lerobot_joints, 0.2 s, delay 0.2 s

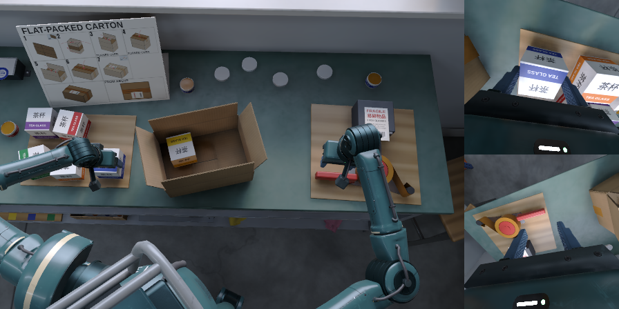R joints 80 43 -70 80 80 -101 21, 544 -274 258, 1 1 -100, -24 97 1, 60. L joints 60 81 -89 118 64 -64 62, 354 383 85, 12 6 -99, -32 95 2, 82. Torso joints 491. Base. Camera 171 -113 1265, 28 11 -95, 35 -94 0
{"right_j1.pos": 79.6, "right_j2.pos": 43.0, "right_j3.pos": -69.5, "right_j4.pos": 79.7, "right_j5.pos": 80.2, "right_j6.pos": -100.6, "right_j7.pos": 20.8, "right_grip.pos": 55, "left_j1.pos": 59.9, "left_j2.pos": 81.5, "left_j3.pos": -88.8, "left_j4.pos": 117.6, "left_j5.pos": 64.3, "left_j6.pos": -64.2, "left_j7.pos": 61.7, "left_grip.pos": 74, "t1.pos": 490.9, "forward.pos": 0.0, "left.pos": 0.0, "turn_left.pos": 0.0}

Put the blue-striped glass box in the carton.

{"right_j1.pos": 79.6, "right_j2.pos": 43.0, "right_j3.pos": -69.5, "right_j4.pos": 79.7, "right_j5.pos": 80.2, "right_j6.pos": -100.6, "right_j7.pos": 20.8, "right_grip.pos": 55, "left_j1.pos": 60.0, "left_j2.pos": 81.6, "left_j3.pos": -88.7, "left_j4.pos": 117.7, "left_j5.pos": 64.4, "left_j6.pos": -64.3, "left_j7.pos": 61.7, "left_grip.pos": 69, "t1.pos": 490.9, "forward.pos": 0.0, "left.pos": 0.0, "turn_left.pos": 0.0}
